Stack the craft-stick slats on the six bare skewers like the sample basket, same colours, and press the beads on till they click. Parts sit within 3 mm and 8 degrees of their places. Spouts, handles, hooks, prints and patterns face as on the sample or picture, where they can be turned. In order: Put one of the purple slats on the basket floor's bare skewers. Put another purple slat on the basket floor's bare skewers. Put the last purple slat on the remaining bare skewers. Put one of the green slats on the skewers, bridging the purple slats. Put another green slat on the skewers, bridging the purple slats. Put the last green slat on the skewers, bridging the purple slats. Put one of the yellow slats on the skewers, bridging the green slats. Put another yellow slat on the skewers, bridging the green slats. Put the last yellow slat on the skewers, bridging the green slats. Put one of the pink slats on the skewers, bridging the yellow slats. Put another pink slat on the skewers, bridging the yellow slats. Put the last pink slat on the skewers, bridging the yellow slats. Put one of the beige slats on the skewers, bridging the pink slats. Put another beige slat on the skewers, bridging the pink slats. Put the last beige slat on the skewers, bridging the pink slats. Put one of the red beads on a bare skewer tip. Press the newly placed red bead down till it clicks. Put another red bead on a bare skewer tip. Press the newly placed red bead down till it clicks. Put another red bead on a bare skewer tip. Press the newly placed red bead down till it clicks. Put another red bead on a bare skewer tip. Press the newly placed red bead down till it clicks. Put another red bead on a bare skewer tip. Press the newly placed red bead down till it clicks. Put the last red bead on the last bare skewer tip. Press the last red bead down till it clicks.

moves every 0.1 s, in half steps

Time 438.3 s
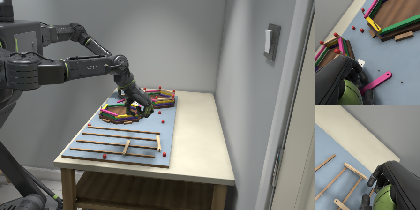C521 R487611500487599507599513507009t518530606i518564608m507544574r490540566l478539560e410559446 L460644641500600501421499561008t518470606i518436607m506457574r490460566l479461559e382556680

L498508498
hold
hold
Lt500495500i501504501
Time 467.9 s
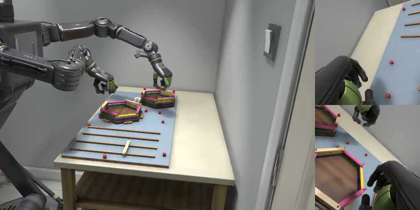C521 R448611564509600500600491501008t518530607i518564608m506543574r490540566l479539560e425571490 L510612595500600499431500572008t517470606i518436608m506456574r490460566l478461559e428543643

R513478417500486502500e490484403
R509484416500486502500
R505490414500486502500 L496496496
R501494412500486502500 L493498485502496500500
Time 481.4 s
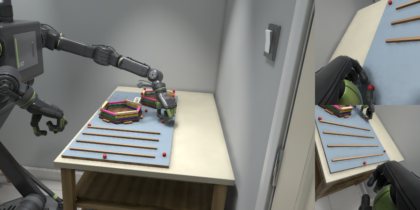C521 R421611455501600500583499556008t518530607i518564608m507543574r490540566l479539560e332551417 L515642567499600500438500578009t518470607i518436608m506456574r490460566l478461560e435576617

L498516504
L498508502
L498502502
hold
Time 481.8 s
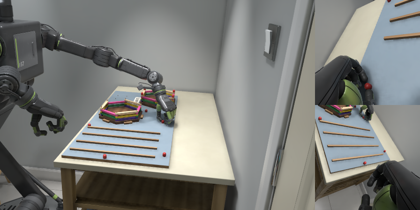C521 R421611455501600500583499556008t518530607i518564608m507543574r490540566l479539560e332551417 L515645567499600500438499578009t518470607i518436608m506456574r490460566l478461560e435577615

hold
Lt500495500i500506500
hold
hold
Lt500498500i501506500
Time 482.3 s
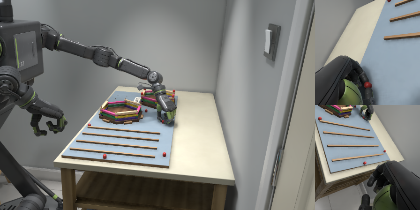C521 R421611455501600500583499556008t518530607i518564608m507543574r490540566l479539560e332551417 L515645567499600500438499578003t518466607i518441609m506456574r490460566l478461560e435577615

Lt500502499i501502498l501500499
Lt500499498i501504497m500500498r500499498l501499498
Lt501497497i501504497m500500497r500500497l501500497
Lt500495498
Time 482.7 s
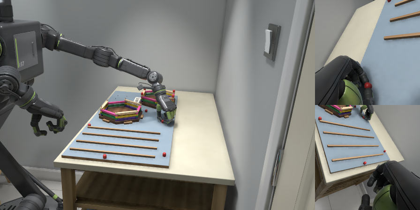C521 R421611455501600500583499556008t518530607i518564608m507543574r490540566l479539560e332551417 L515645567499600500438499578002t518467606i519443607m506456572r490459564l479461558e435577615

Li500504499m500500497r500500497l501500497
Li500505498m500500497r500500497
Lt500496499m500500497l501500498
L498496502t501497499m500500497r500500497l500500498
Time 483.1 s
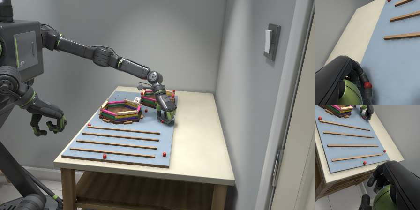C521 R421611455501600500583499556008t518530607i518564608m507543574r490540566l479539560e332551417 L515645567499600500438499578001t518466606i518443608m506456569r490460561l480461555e435577615

L498490502i501504499m500500497l500500498
L498480502t500498499m500500497r500499498
L498462502i501503499l500499499e503474516
L496448502r499498500
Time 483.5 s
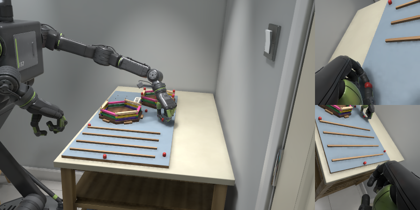C521 R421611455501600500583499556008t518530607i518564608m507543574r490540566l479539560e332551417 L515642567499600500438500578001t518466606i519443609m506456565r490460559l479461553e435575617

L496440504i500503498m500500501l500499500
L496442504
L489446511m500500502r500500501l500500501
L474454524t500499499
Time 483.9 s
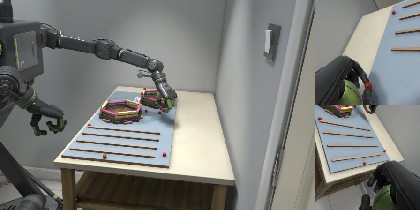C521 R421611455501600500583499556008t518530607i518564608m507543574r490540566l479539560e332551417 L514629568499600500438500578001t518466606i518443608m506456566r490458559l478459553e435568623

L450464546
L429470565m500500501e459476607
L418480576l501500501e449474610
L416488578
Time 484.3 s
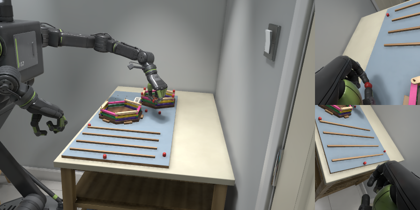C521 R421611455501600500583499556008t518530607i518564608m507543574r490540566l479539560e332551417 L501622580500600500437500578001t518466606i518443608m506456567r490459560l478460554e427563645

L422498568
L435500559
L452510542
L472514526
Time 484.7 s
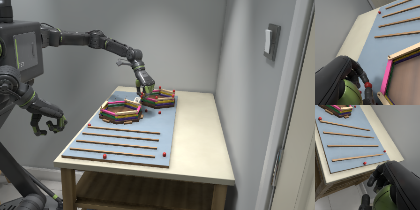C521 R421611455501600500583499556008t518530607i518564608m507543574r490540566l479539560e332552417 L487623592500600500437500578001t518466606i518443608m506456567r490458560l479460555e416562659

L487516511
L496514506
L498512502
L498506500
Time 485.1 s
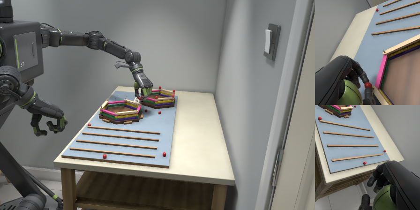C521 R422611455501600500583499556008t518530607i518564608m507543574r490540566l479539560e332552417 L486626594499600500438500578001t518466606i518443608m506456567r490458560l479460555e415564660

hold
L498498502
hold
hold
L500502502500500496500
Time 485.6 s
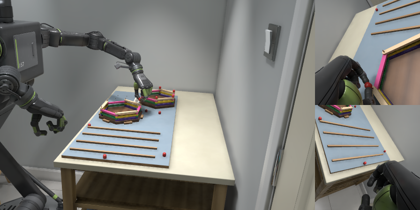C521 R421611455501600500583499556008t518530607i518564608m507543574r490540566l479539560e332552417 L486627594499600500438500578001t518466606i518443608m506456567r490458560l479460555e415564660

L502506504503500492500
L500508504
L498506502500500496500
L498504500
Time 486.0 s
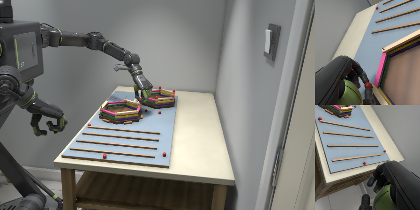C521 R421611455501600500583499556008t518530607i518564608m507543574r490540566l479539560e332552417 L486629594503600501438502578001t518466606i518443608m506456567r490458560l479460555e414564661

L498504500
L498506502
L498508502
L498506502
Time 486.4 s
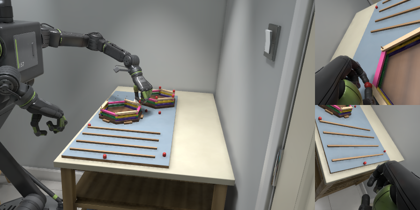C521 R421611455501600500583499556008t518530607i518564608m507543574r490540566l479539560e332552417 L486630594503600501438502578001t518466606i518443608m506456567r490458560l479460555e414565661

hold
hold
hold
L498496500t500499500i500502499
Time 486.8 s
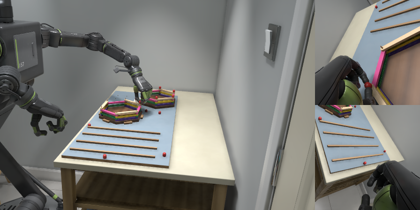C521 R421611455501600500583499556008t518530607i518564608m507543574r490540566l479539560e332552417 L486631594503600501438501578001t518466606i518443608m506456567r490458560l479460555e414565661

L498494502t501500500i500501500
L498490502t500502500i500498500
L498486504500500502500t500505501i500496500
L494484506t499505500i499496500
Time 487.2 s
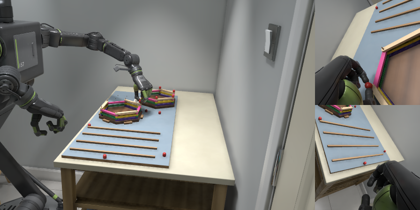C521 R421611455501600500583499556008t518530607i518564608m507543574r490540566l479539560e332552417 L486629594503600501438501578006t518469607i518440609m506456567r490458560l479460555e414565661

L489486509500500504500t499503500i499495500m500500501r500500501
L487490513t500499499m500500503r500501503l500500502
L487494515498500504500i500498499m500500505r500501504l500502503
L489500511t500499500i500500499m500500505r500502503
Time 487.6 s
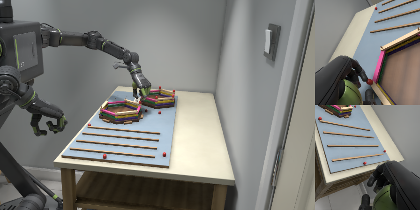C521 R421611455501600500583499556008t518530607i518564608m507543574r490540566l479539560e332552417 L483627597500600500437500578008t518470606i518436608m506456571r490460563l479461557e412564663

L494504506500500502500r500500502l500501503
L496508504m500500502r500500502
L498512502
L498516502
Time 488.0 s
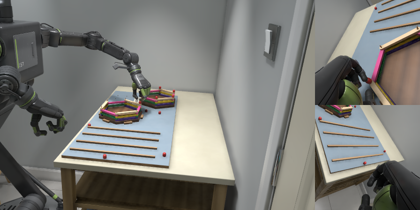C521 R421611455501600500583499556008t518530607i518564608m507543574r490540566l479539560e332552417 L483628597500600500438500578008t518470606i518438606m507457574r490460565l478461559e412564663

L496520504e504498496
L496522504i499498503e502502496
L496526506i499498504e502506496
Li499497505
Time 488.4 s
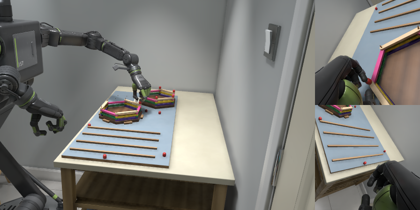C521 R421611455501600500583499556008t518530607i518564608m507543574r490540566l479539560e332551417 L484629596501600499437502578007t518470606i518439604m507457574r490460565l478461559e412564663

Li499496506
Li499495507
Li498494507
L493522507i498494507
L493510507i498493507
L493498507i498493507
